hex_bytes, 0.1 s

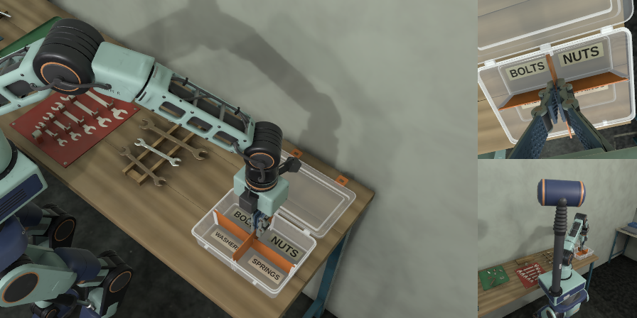R 41 979 579, 0 100 0, 78 0 -63, 1. Base. Camera 1851, 0 79 62, 100 0 0

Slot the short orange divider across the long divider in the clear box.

801801824800800800FFF800800800
